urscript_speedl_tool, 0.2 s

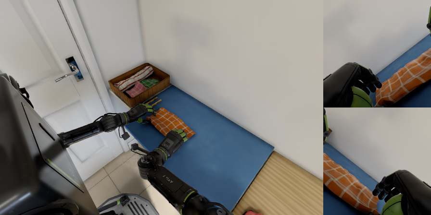R 42 637 406, 39 79 48, 50 -62 61, 33, tips 15 23 125, 21 71 126, 4 71 125, -12 70 121, -28 73 109. L -86 637 545, 50 79 36, -64 62 -46, 33, tips 15 -23 124, 21 -71 125, 4 -70 125, -13 -70 122, -27 -73 109. Base. Camera 669, -3 72 69, 100 4 0

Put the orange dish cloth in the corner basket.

speedl(in_tool([0.002, -0.005, -0.004, 0.00, 0.00, 0.00]), a=5) # right
rq_move(167) # right
set_thumb([0.000, 0.000, 0.000]) # right
set_index([0.000, 0.000, 0.000]) # right
set_middle([0.000, 0.000, 0.000]) # right
set_ring([0.000, 0.000, 0.000]) # right
set_little([0.000, 0.000, 0.000]) # right
speedl(in_tool([-0.001, 0.003, -0.008, 0.00, 0.00, 0.00]), a=5) # left
rq_move(167) # left
set_thumb([0.000, 0.000, 0.000]) # left
set_index([0.000, 0.000, 0.000]) # left
set_middle([0.000, 0.000, 0.000]) # left
set_ring([0.000, 0.000, 0.000]) # left
set_little([0.000, 0.000, 0.000]) # left
set_base([0.000, 0.000, 0.00])
